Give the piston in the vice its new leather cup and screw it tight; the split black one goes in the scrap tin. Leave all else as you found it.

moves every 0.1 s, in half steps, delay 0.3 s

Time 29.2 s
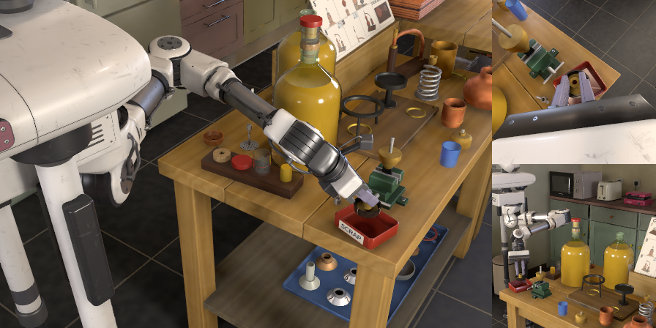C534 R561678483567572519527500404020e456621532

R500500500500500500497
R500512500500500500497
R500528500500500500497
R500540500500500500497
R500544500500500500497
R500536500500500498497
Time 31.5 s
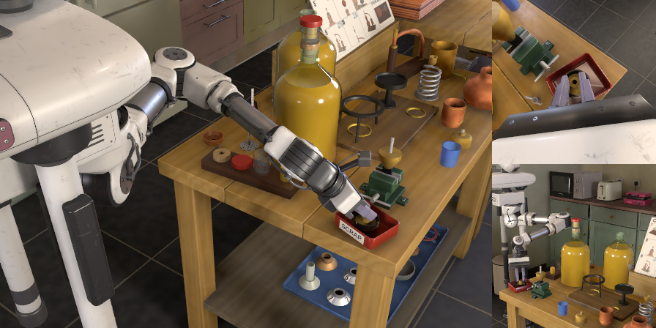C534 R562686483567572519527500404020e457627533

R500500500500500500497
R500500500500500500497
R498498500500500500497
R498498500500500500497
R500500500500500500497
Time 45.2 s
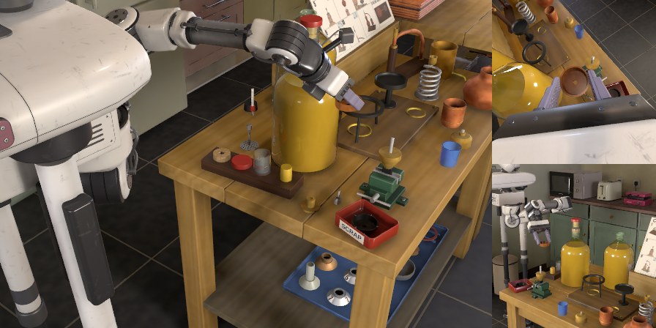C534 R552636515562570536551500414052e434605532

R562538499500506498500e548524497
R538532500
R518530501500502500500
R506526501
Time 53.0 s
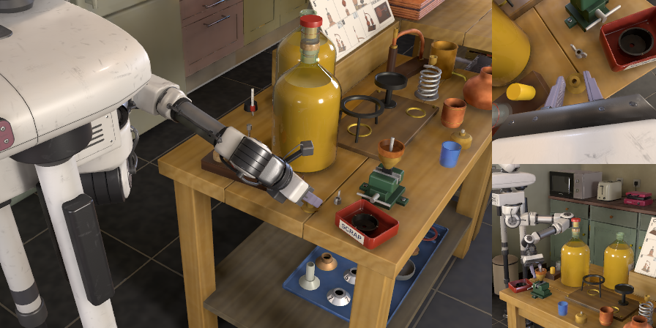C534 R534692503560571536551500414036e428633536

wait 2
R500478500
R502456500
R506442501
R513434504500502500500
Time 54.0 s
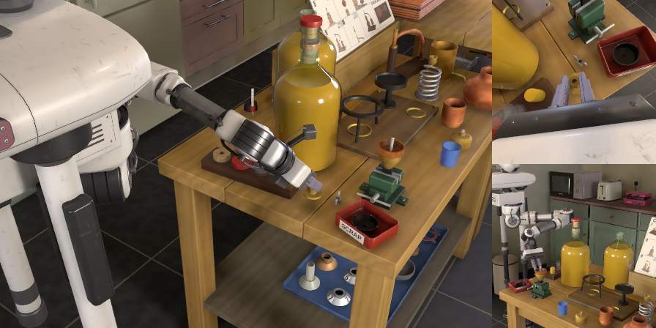C534 R535682503560572536551500414019e428626536

R573430517500506500500
R576434519500506500500
R578438521500504498500
R580440518500504498500
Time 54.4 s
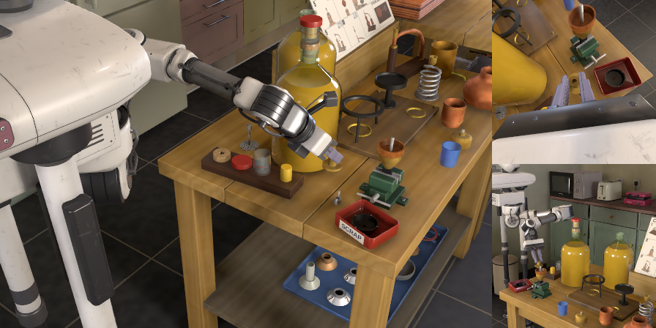C534 R547663506561572534548500412019e434617535

R580454518502504500500e559480487
R576472519502504500500e557490487
R557494516e543502491
R538512508500502498500e528510496
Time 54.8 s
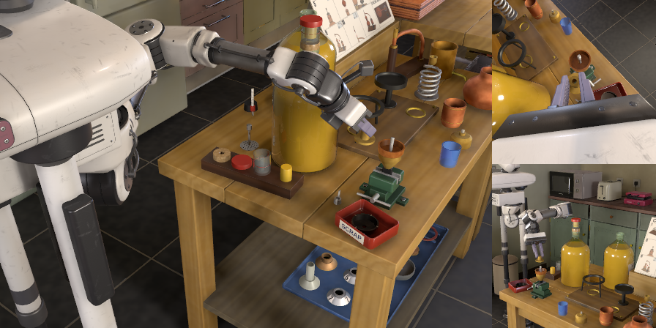C534 R564650510562572531545500411019e446611533

R519520505
R507522503
R502514500
hold
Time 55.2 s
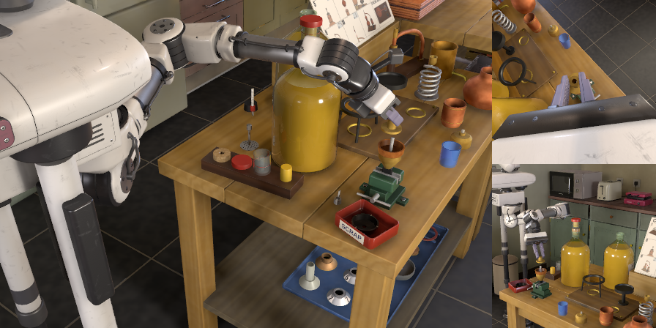C534 R577648513563572530543500410019e456611531

hold
hold
R498502500
R498506500
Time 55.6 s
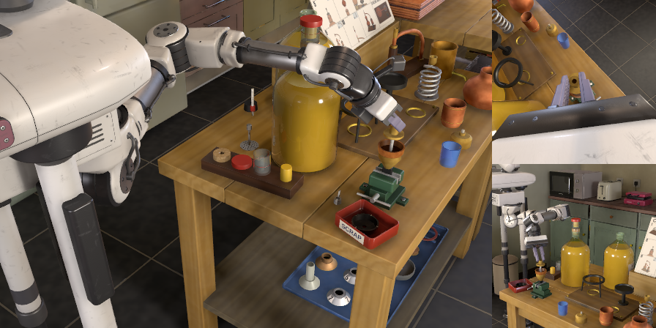C534 R578651513563571530543500410019e457613531

R500510502
R500510502
R500510500
R500510498
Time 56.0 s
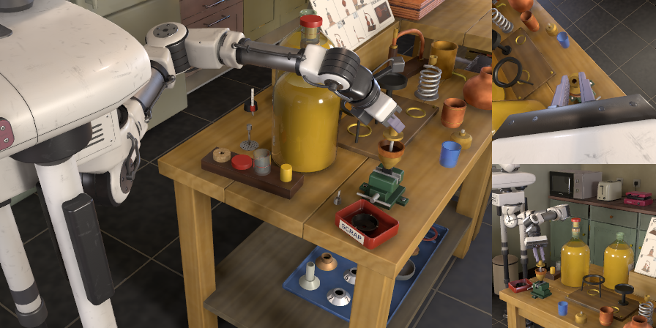C534 R578652513563571530543500410019e457613531

R500510500
R500510500
R498510500
R500510500
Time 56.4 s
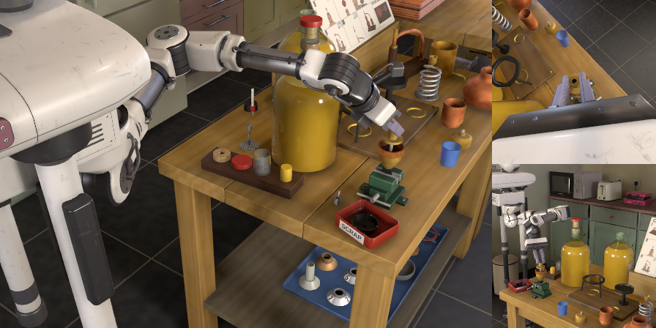C534 R578654513563571530543500410019e457614531

R500510500
R500510500
R500510500
R500510500
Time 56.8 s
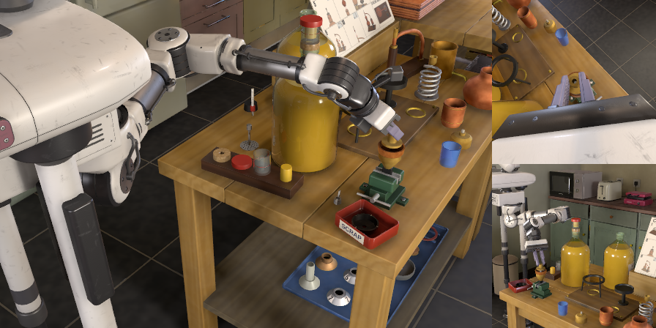C534 R578657513563571530543500410019e457616531

R500510500
R500510500
R500510500
R500510500
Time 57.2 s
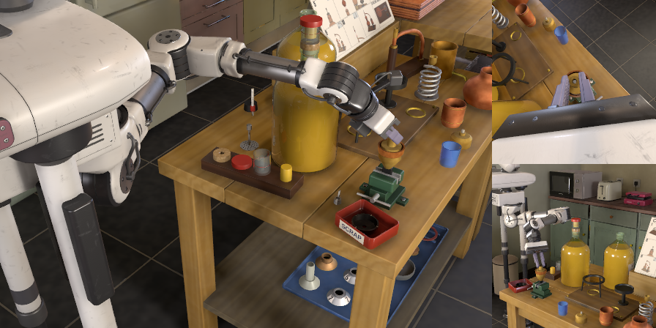C534 R578659513563571530543500410019e457617532

R500508500
hold
hold
R500502500
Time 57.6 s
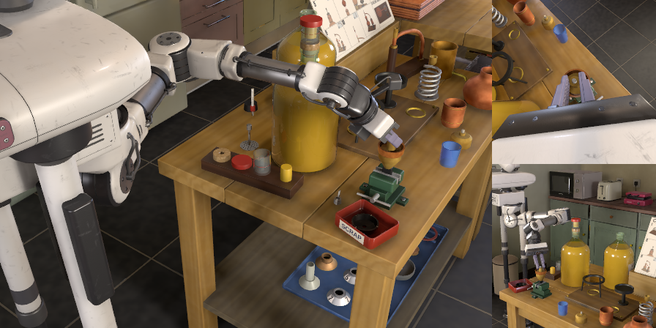C534 R578661513564571530543500410019e457618532

R500502500500500502513
hold
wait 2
R500500500
hold
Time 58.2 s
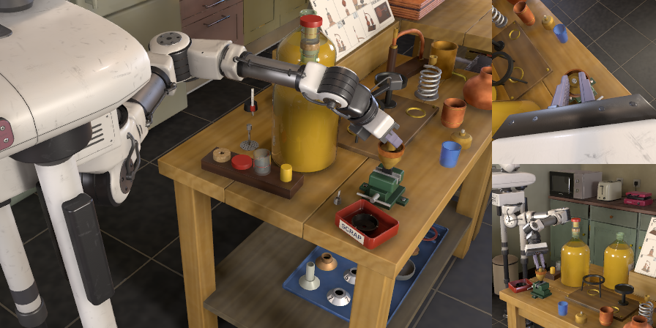C534 R578661513563571530543500410021e457618532

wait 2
R500478500
R498456500500500500524e493472497
R488452500496490501500
R478464499495478505500
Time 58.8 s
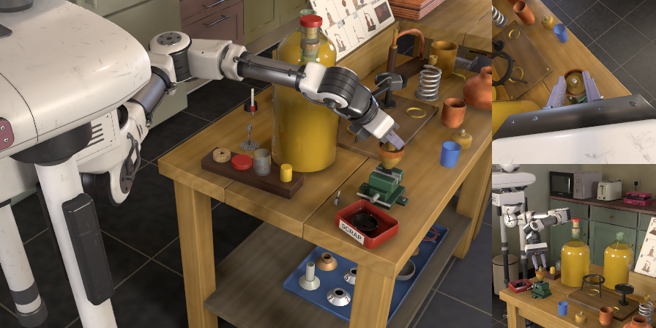C534 R578661513563572530543500410032e457618532

R465480497489458510500
R451492497484440513500
R443500497482430513500e533470481
R441506495482428515500e537472478
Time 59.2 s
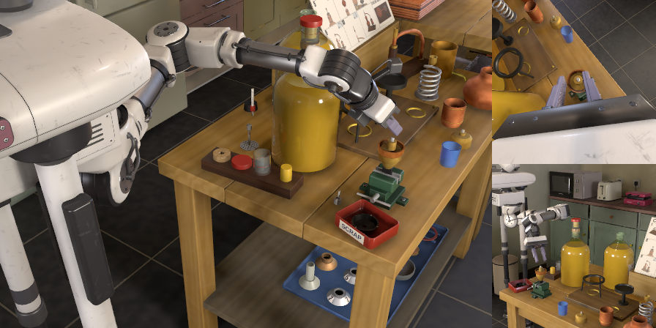C534 R575653513560573533550499413032e457612531

R442512493482428515500
R448518492482428515500
R458526492479428505500
R467534493479430495500e514520500
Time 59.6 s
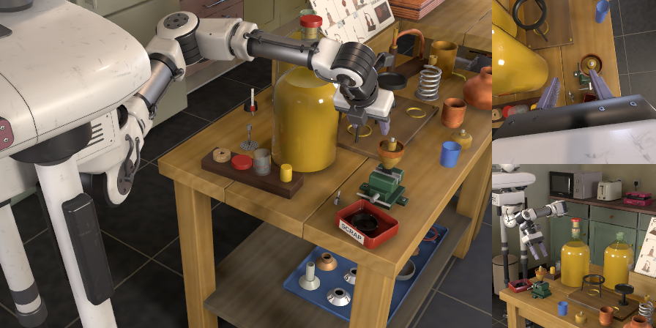C534 R562652512528584546588496453056e464606527

R475542494478430491500e505526505
R480546491478430489500e500508502
R487550492478430487500e495508505
R489550494480428487500e493524509
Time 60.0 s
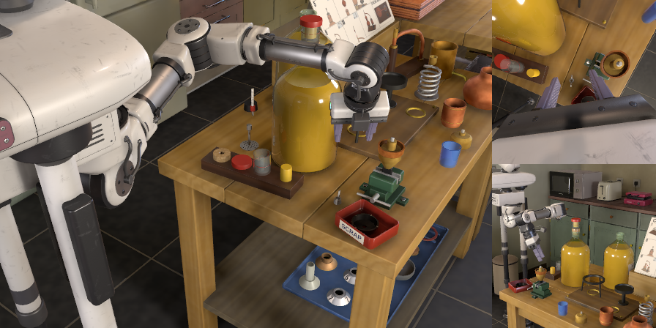C534 R554658511505591541600495498056e469609525

R491554493480428487500e490542514
R491556493480430487500e482548517
R493552493480432487500e476548518
R495548493480436487500e476544516
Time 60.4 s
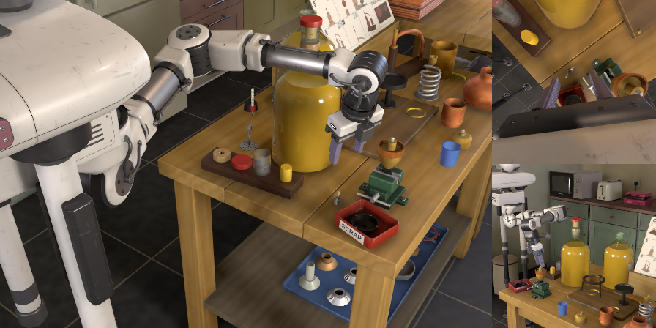C534 R551668509496597525586491550056e469612527

R495542493482446489500e474538514
R497534494487458492500e481528509
R498528498493474495500
R500524498498486498500
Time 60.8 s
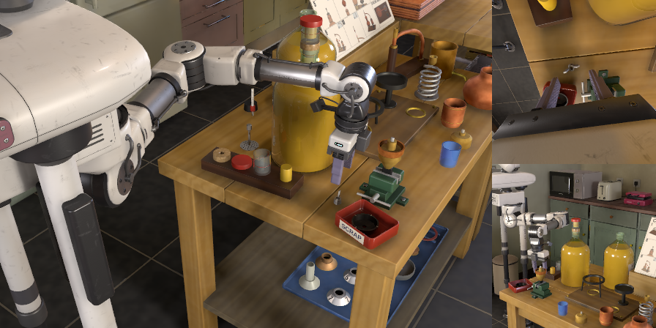C534 R549681508497600506545496589056e465623530

R500522500
R500522500
R500514500
R500506500
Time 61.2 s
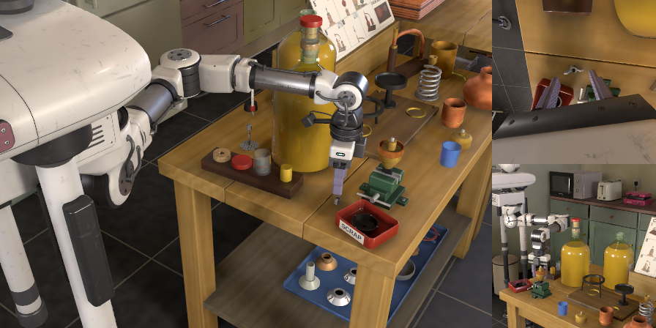C534 R549686507500600501529500596056e462628531

hold
hold
hold
R498514500498504498500
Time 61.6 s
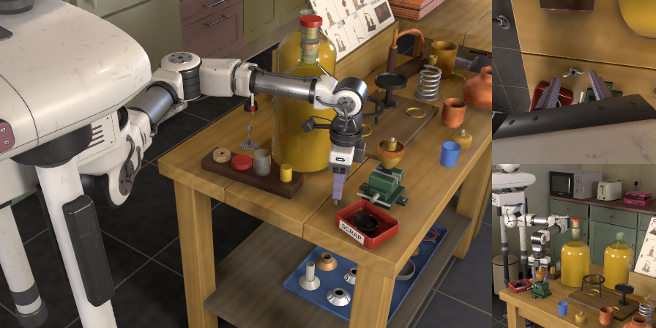C534 R549689507500600500528500596056e462629532

R498526502498508498500
R498530502500506500500
R500526500
R500514500500502500500
R500504500
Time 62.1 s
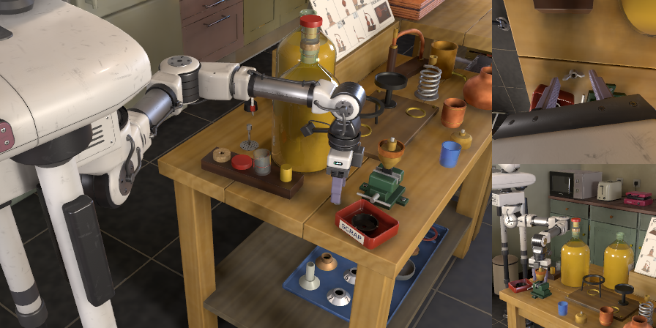C534 R549693507500600500532500595056e461631532

R500500500
R500500500500500500484
hold
hold
hold
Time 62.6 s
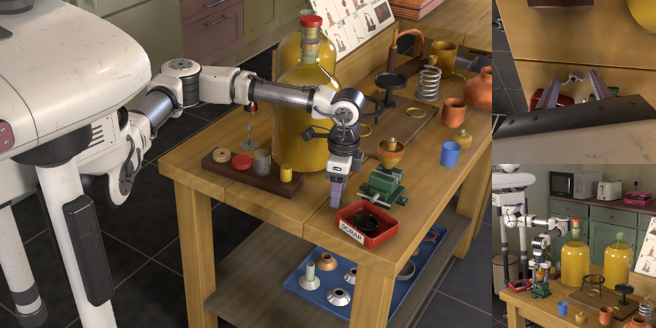C534 R548695507500600500533500595056e461633532

hold
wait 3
R500480500
R500456500e498474500
R502442500e504462497
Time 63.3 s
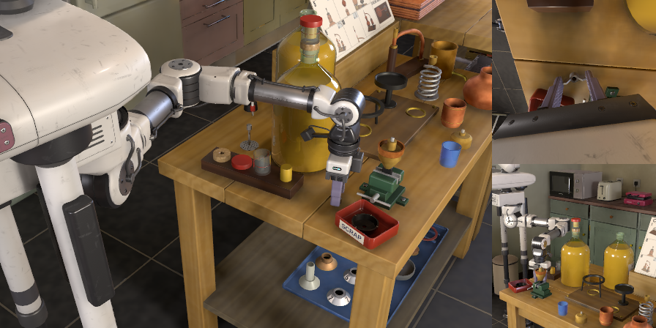C534 R548696507500600500533500594043e461633532

R504436501
R510424502
R517410504
R525406504e524450486
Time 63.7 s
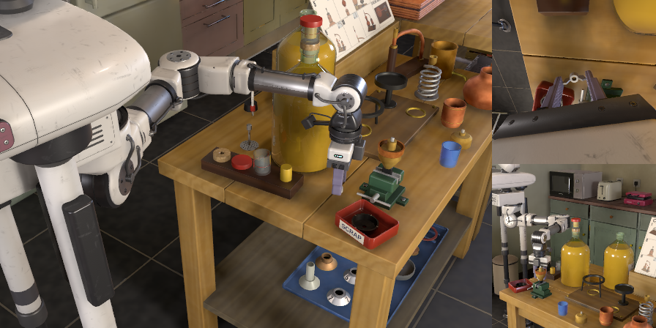C534 R549686507500600500533500594043e461629532

R535408507e533450481
R552418510e550456472
R567434514
R577450517
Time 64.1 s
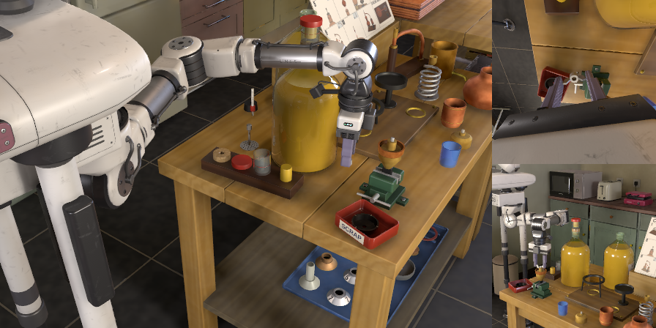C534 R553667509500600500533500595043e464620530

R577466517
R563482513
R544498509
R523512507
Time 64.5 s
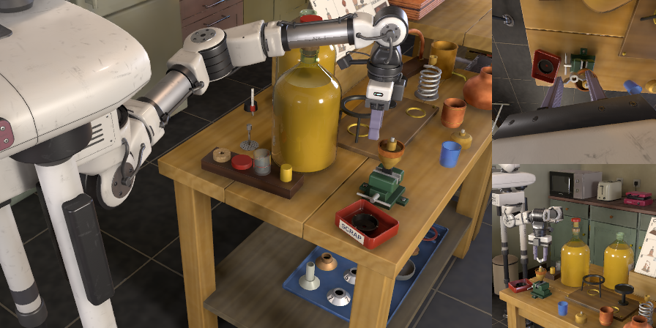C534 R566654511500600499533501595043e478613522

R509520503
R502516502
hold
hold
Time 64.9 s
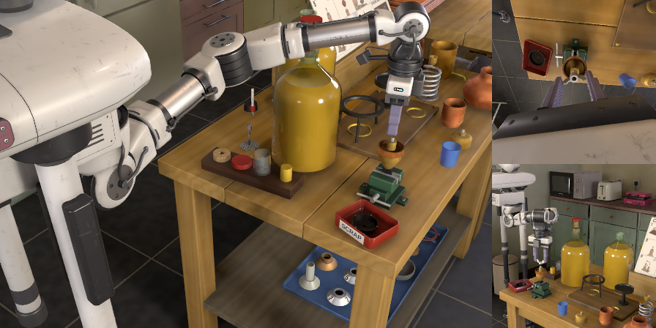C534 R576654513499600500533501595043e487613515

hold
R500502500
R500506500
R500508498
R500510500
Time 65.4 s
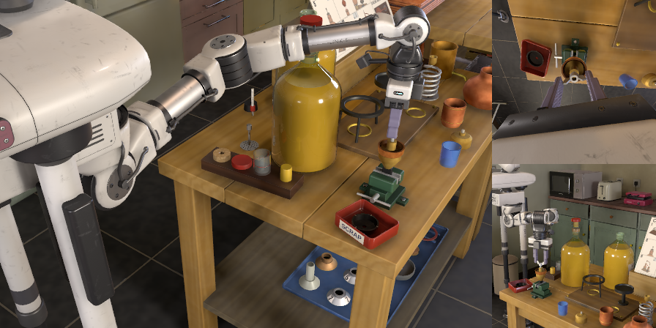C534 R576655513500600500533500595043e487614516

R500510500e496496501
R500510500e496496501
R500500500e500502500
Re502508502
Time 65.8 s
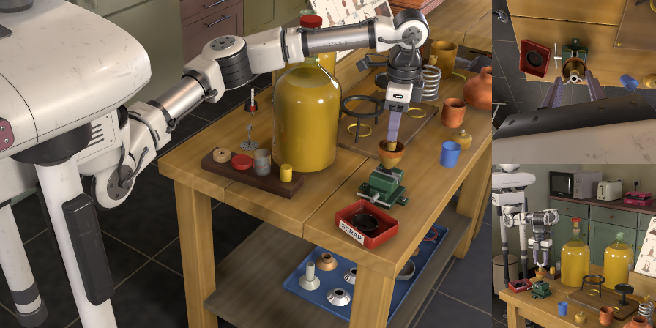C534 R576657513500600500533500595043e487615516

hold
hold
hold
hold
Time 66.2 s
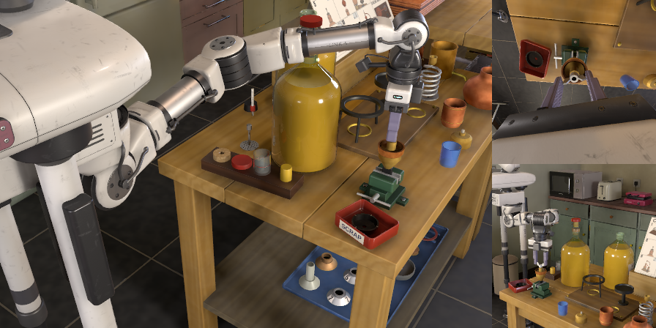C534 R576657513500600500533500595043e487615516

R500500500500544500500
R500502500500590498500e500504502
R500502500500608498500
R500502498500608500500e500502500
R500502498500608502500
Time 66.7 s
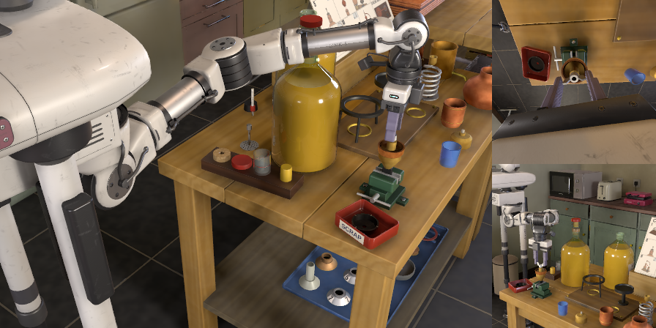C534 R576657513500600500553500585043e487615516

R500502498500610500500
R500502498498610500500e500502500
R498502498498608500500
R498502498500608500500
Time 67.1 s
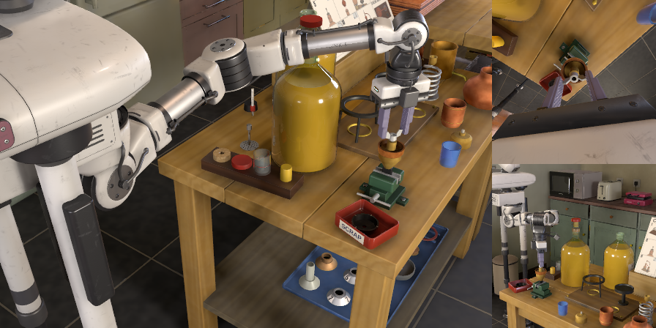C534 R576657513500600500595500530043e487616516

R498500498500610502500e502504500
R498500498500610502500
R498502498498602500513e500498500
R498502500498564500500
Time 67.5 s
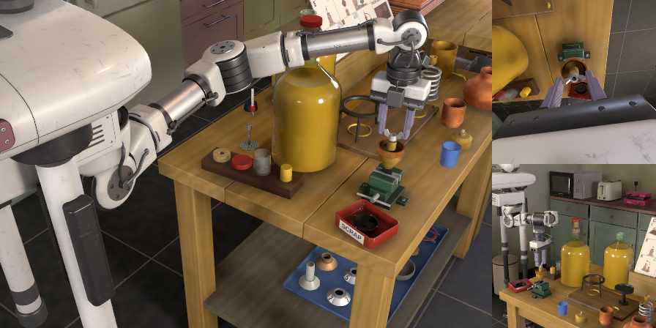C534 R576657513501600500582499443043e487617517

hold
R498500500
R498500500500492500500
R500500500500454500500
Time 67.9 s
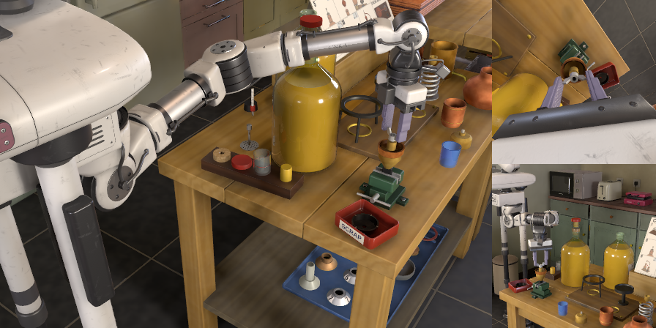C534 R576657513501600500536500407051e487617516

R500500500500414500500
R500498498500394502500e502494498
R500498498500398502500
R500500500500436500500
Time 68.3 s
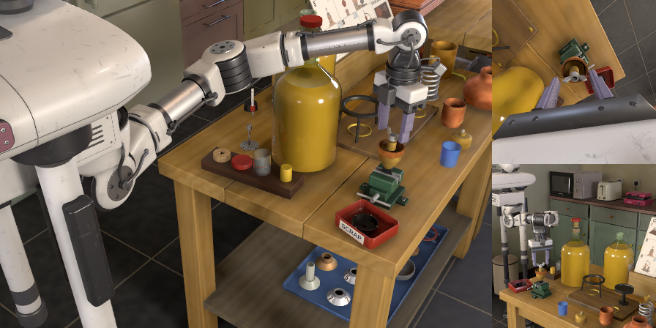C534 R576657513501600500557499418056e487617517

hold
R500500500
R500498498500500500500
hold
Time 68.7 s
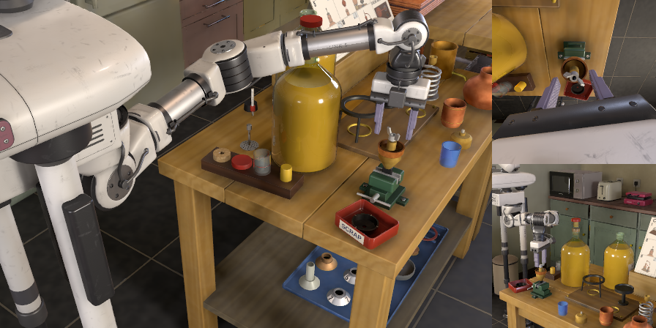C534 R576657513500600500592500461056e487617516

hold
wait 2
R478502485502486500500
R455502470502472500500
R451500473500466500500e458498529
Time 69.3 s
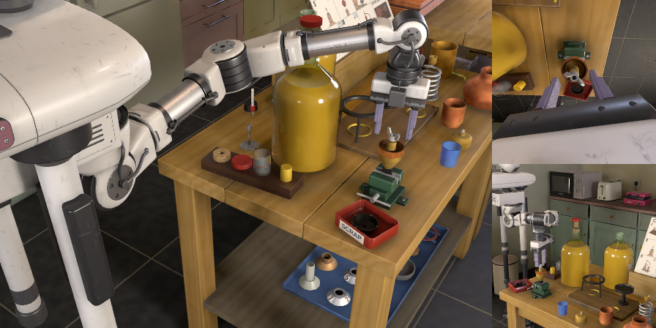C534 R576657513500600500593500463056e487617516

R459500484498466502500e465492520
R466500501498466502500
R470500517500466500500
R480500529500466500500
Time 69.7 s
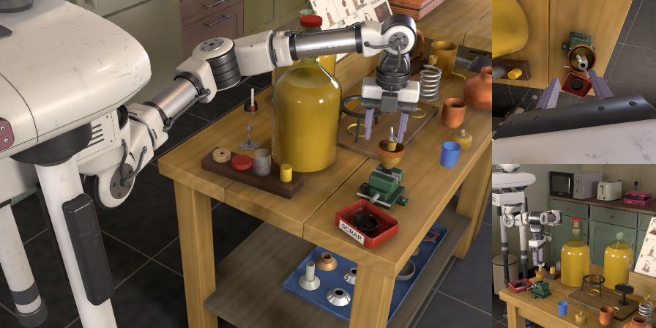C534 R569657509501600500598499479056e481617521

R493500535500466500500
R508500537500466500500
R519500532500466500500
R530500514500466500500
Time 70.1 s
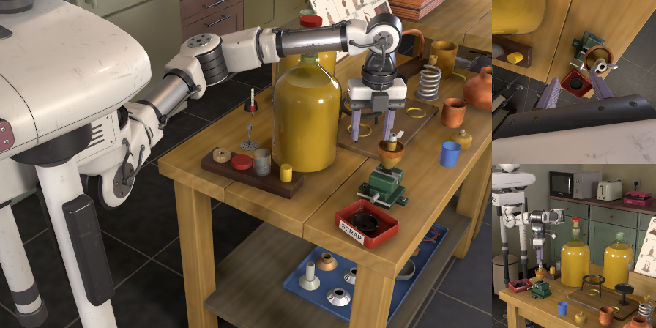C534 R563657511501600500600499504056e475617524

R538500496500466500500e537492478
R541502478502466500500e539488474
R539500464502466500500
R531500453500468500500
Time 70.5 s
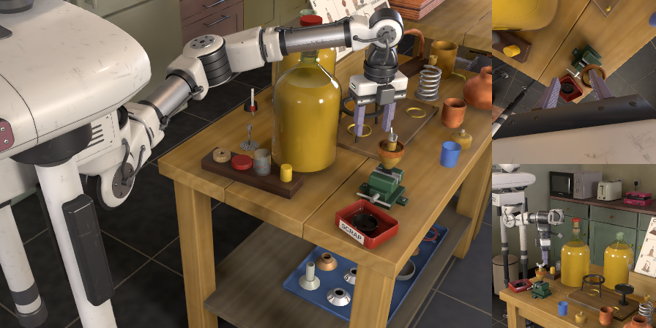C534 R566657517500600500596500526056e478617523

R522500446500468500500
R507500450500468500500
R490500459500466500500
R476500473500466500500
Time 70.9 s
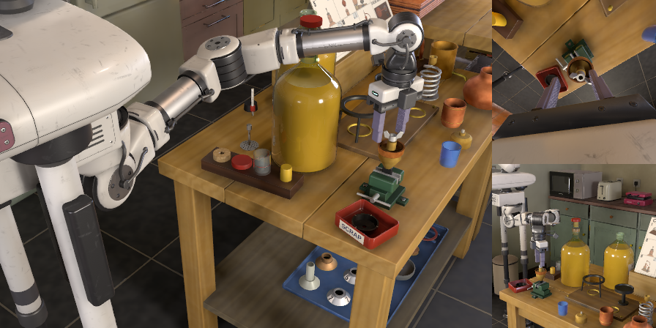C534 R574657510500600500585500553056e485616517

R468500487500468500500e472494518
R464500505500466500500e467492521
R467500519500466500500e467496521
R476502530500466500500e476498516
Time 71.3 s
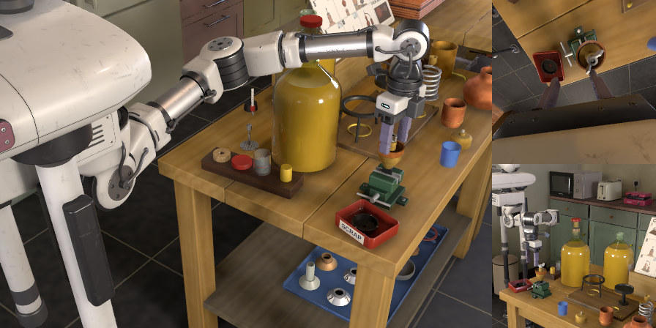C534 R573658501500600500569500572056e485616518

R491502534500466500500e487498508
R511500531498466500500
R525500529500466500500
R540500520500466500500
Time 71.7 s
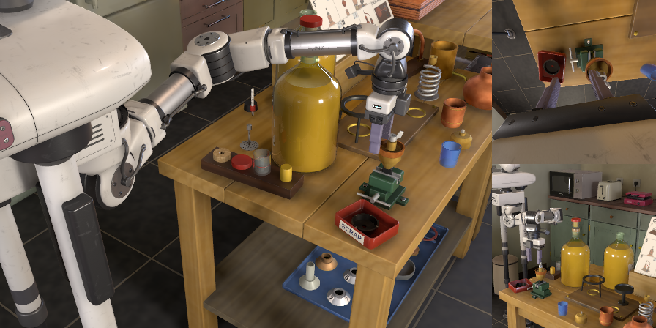C534 R567658504500600500549499587056e479614522

R552500508500466500500
R558500493502466500500
R554500484502468500500
R542500473500468500500e539494464
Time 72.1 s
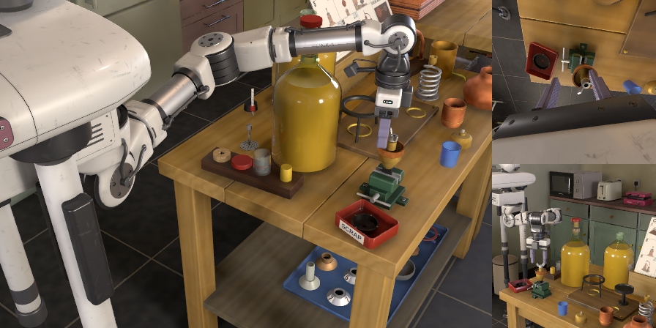C534 R571658510500600500525500597056e482615520

R527502468500466500500
R507500465502466498500
R491500465502468498500
R476498473500468500500
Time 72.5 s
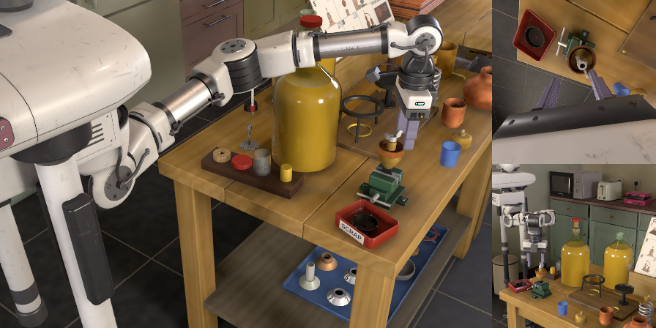C534 R582658507499600500499500600056e493614511

R465500485498466500500
R464500499498466500500e467490525
R468500515500466500500e467492523
R480500527500466500500e480496515
